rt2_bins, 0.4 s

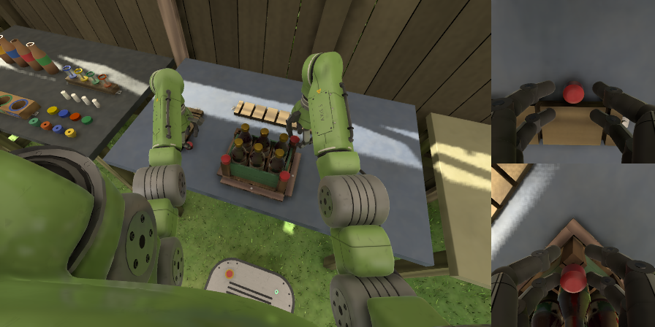R 580 -9 137, 0 0 -100, -71 -71 0, 26, tips 18 -21 147, 18 21 147, -18 22 146, -18 -22 146. L 506 396 54, 0 0 -100, -100 0 0, 42, tips 19 29 147, 18 -29 147, -18 -29 147, -18 29 146. Base. Camera 99 23 700, 49 16 -85, 32 -95 0

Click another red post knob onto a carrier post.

0 128 129 121 126 128 128 201 128 128 128 128 128 128 128 128 128 128 128 128 128 128 128 128 128 128 170 128 128 128 128 128 128 128 128 128 128 128 128 128 128 128
